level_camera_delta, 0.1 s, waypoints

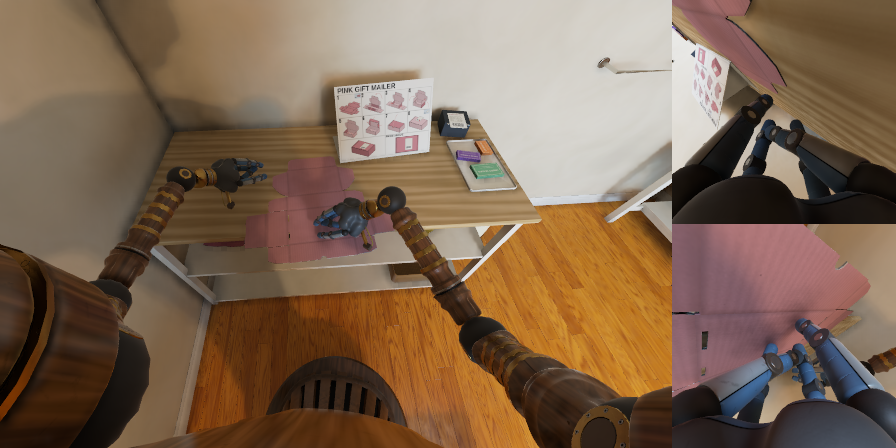R -33 782 531, -69 71 15, -69 -70 15, 0, tips 0 26 162, 32 5 189, -1 35 190, -32 3 190. L -322 748 767, 60 51 62, -35 86 -38, 0, tips 0 -26 162, 32 -5 190, -1 -35 190, -32 -4 190. Base. Head 8 55. Camera 1608, 0 82 57, 100 0 0

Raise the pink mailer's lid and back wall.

R499504499500500500500t500501499i500500500m500497500r500500500 L499499522510513491500t500499499i501501500m500501500r501500499 B500500500 E501500
